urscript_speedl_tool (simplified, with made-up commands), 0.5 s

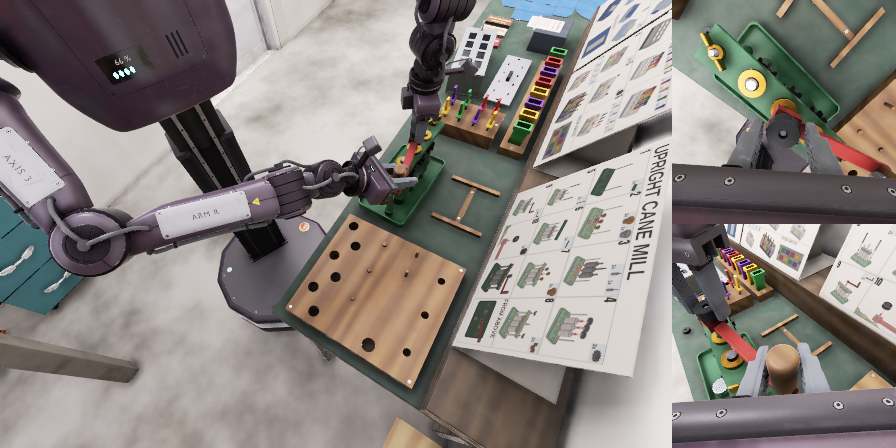R 102 561 445, 81 47 37, 42 0 -91, 28. L 144 561 580, 0 100 0, 4 0 -100, 42. Base. Camera 766, -8 86 51, 100 9 0

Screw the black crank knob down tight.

right: speedl(in_tool([0.000, 0.000, -0.001, -0.01, -0.02, 0.02]), a=5)
right: rq_move(189)
left: speedl(in_tool([0.000, 0.001, 0.004, -0.01, 0.01, 1.03]), a=5)
left: rq_move(250)
set_base([0.000, 0.000, 0.000])
